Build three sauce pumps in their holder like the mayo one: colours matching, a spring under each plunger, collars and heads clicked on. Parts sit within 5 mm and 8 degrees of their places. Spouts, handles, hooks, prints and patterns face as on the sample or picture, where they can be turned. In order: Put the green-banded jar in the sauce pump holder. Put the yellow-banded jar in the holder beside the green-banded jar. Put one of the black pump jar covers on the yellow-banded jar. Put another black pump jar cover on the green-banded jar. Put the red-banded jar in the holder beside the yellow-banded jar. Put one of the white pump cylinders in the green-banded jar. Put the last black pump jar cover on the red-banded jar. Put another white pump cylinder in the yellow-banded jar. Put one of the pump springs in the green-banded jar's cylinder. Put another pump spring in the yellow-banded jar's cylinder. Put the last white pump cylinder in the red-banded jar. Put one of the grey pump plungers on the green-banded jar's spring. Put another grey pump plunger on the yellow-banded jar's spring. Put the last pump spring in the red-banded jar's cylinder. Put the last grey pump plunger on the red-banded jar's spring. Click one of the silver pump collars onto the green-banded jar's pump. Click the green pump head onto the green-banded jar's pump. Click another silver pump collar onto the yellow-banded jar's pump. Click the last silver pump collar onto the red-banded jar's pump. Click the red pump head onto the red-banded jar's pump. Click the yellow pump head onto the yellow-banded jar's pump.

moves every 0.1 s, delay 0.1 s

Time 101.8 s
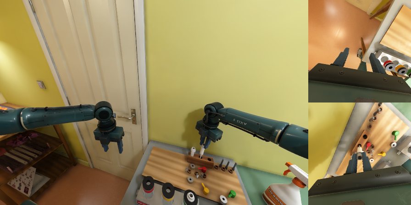C525 R569605349500600501545501410016e600545280 L454601338501600500598499480062e391538300

R466470471 L468499519
R459483464 L484500510
R456489462 L495501504500501501500
R455491461
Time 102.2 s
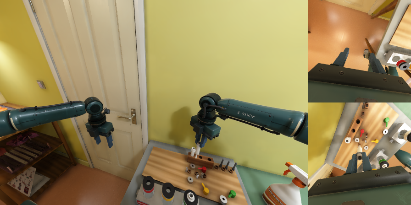C525 R554593337500600501545501411016e603535278 L443600345501600500595499469062e387539295

R455491461499500500500
R455491461
R455491462
R455492462
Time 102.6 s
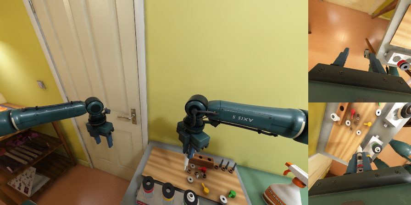C525 R534589320500600500545500410016e600532279 L443600345500600500595500468062e387539295

R457495463e479490509
R467504472
R479512482
R490510492
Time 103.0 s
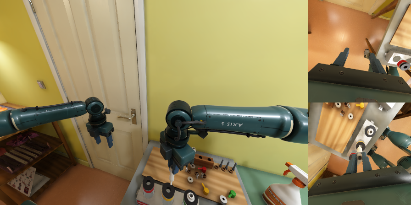C525 R518589305500600500544500410016e590529284 L443600345500600500595500468062e388539295

hold
hold
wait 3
R500500501
hold
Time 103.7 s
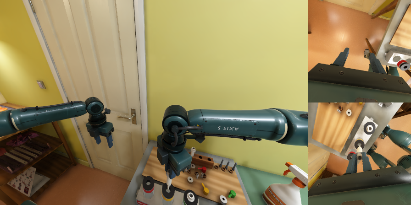C525 R517590305500600500545500410016e590530284 L443600345500600500595500468062e387539295

hold
hold
R501509500
R501518501
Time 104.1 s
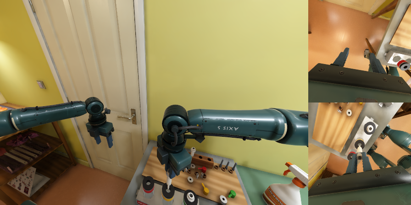C525 R517592305500600500545500411016e590531284 L443600345500600500595500468062e388539295

R501524501
R500527500
R500526500
R500523500
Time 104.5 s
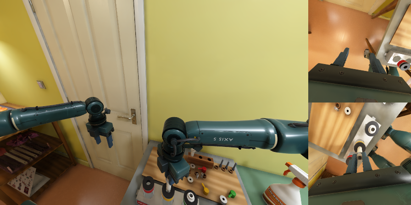C525 R517601305500600500545500411016e590535285 L443600345500600500595500468062e387539295

R500526500
R500529500
R500523500
R500514500
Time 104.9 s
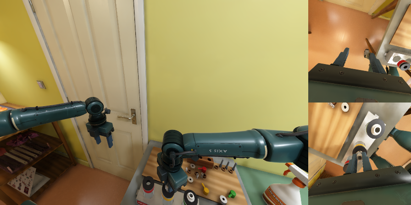C525 R517613305500600500545500410016e589541286 L443600345500600500595500468062e387539295

R500506500
R500502500
hold
hold
R500501500500500500515
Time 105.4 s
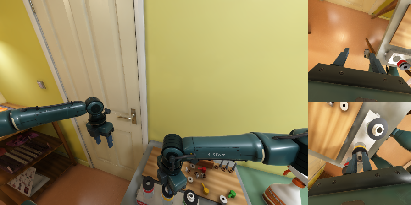C525 R517615305500600500545500411016e589543286 L443600345500600500595500468062e387539295

hold
hold
L500500500
R505499503
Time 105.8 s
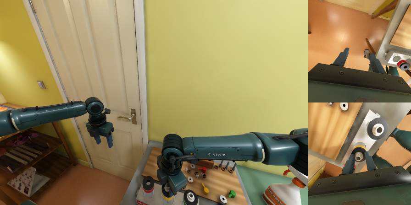C525 R517615305500600500545500411031e589543286 L443600345500600500595500468062e387539295

R514496508
R527500516500500500497
R539510524
R547518528
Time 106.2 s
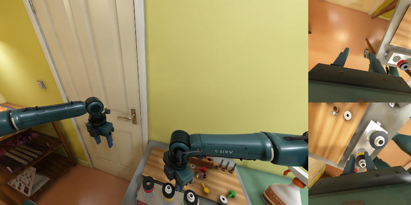C525 R525615310500600500545500411028e593543284 L443600345500600500595500468062e387539295

R550521529
R549523529
R548524529
R542523526
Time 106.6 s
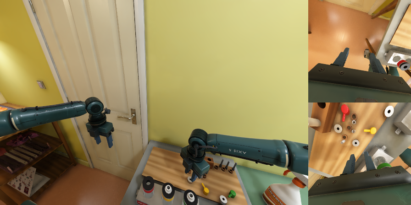C525 R547625323500600500545500411028e603547278 L443600345500600500595500468062e387539295

R532519519
R519513511
R508506505
hold
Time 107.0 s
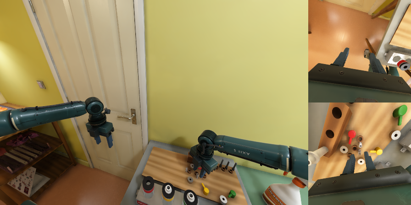C525 R559632330500600500545500411028e606552276 L443600345500600500595500468062e387539295

hold
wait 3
R499500499
hold
hold
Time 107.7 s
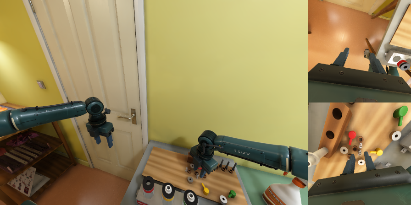C525 R559632330500600500545500411028e606552276 L443600345500600500595500468062e387539295

hold
R499505500e498499502
R499511500 Le500499500
R499513500
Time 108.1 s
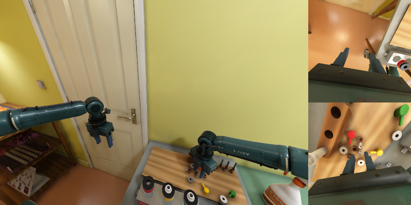C525 R558633330500600500545500411028e606552276 L443600345500600500595500468062e387539295

R499511499500500500480
R500507500
hold
R500500500
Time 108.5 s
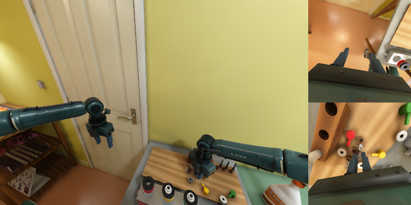C525 R558638330500600500545500411010e604554277 L443601345500600500595500468062e387539295

R499497499
R499484499
R499469498
R494455492
